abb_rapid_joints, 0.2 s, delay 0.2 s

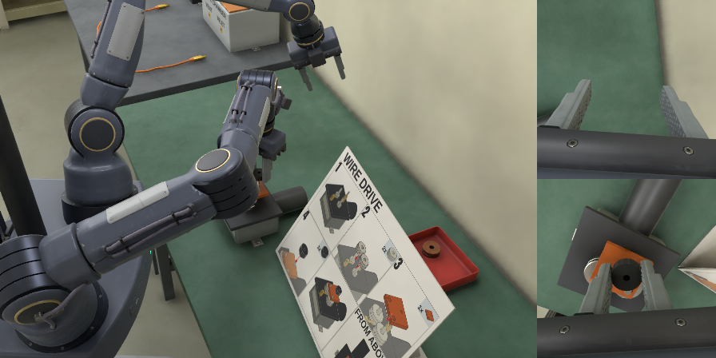R joints -27 81 59 63 -69 87 -155, 399 232 140, 0 0 -100, 84 -54 0, 28. L joints 24 22 9 81 -32 53 93, 546 443 255, 32 16 -93, 93 12 34, 70. Torso joints 579. Base. Camera 461 -808 1023, -3 76 -65, 100 4 0
T_ROB_R: MoveAbsJ [-26.6,81.2,58.8,63.2,-69.3,87.1,-154.5], vmax, fine, tool0;
T_ROB_R: g_MoveTo 28.1;
T_ROB_L: MoveAbsJ [23.7,22.3,9.0,80.8,-31.6,53.0,92.9], vmax, fine, tool0;
T_ROB_L: g_MoveTo 69.9;
Set_torso [579.1];
Set_base [0.0,0.0,0.0];

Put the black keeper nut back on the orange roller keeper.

T_ROB_R: MoveAbsJ [-26.2,81.5,58.8,63.4,-69.2,86.6,-154.6], vmax, fine, tool0;
T_ROB_R: g_MoveTo 0.0;
T_ROB_L: MoveAbsJ [23.6,22.2,9.1,80.8,-31.6,53.1,93.0], vmax, fine, tool0;
